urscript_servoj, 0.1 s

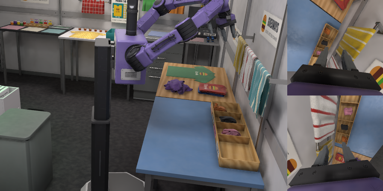R joints 131 21 78 67 -35 -111 -14, 593 -102 1361, 38 3 -92, -92 -8 -38, 44. L joints 138 19 69 71 -30 -108 -4, 576 99 1361, 38 3 -93, 92 8 38, 44. Torso joints 840. Base. Camera -108 -1856 1709, 13 92 -37, 99 -11 6
servoj([2.2886, 0.3703, 1.3641, 1.1773, -0.6045, -1.9374, -0.2393]) # right
rq_move(135) # right
servoj([2.4146, 0.3369, 1.2027, 1.2355, -0.5170, -1.8889, -0.0736]) # left
rq_move(136) # left
set_torso([0.840])
set_base([0.000, 0.000, 0.0000])

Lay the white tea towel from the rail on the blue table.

servoj([2.2832, 0.3691, 1.3640, 1.1695, -0.6073, -1.9360, -0.2456]) # right
servoj([2.4080, 0.3293, 1.2021, 1.2231, -0.5179, -1.8889, -0.0773]) # left
set_base([0.004, 0.000, -0.0077])
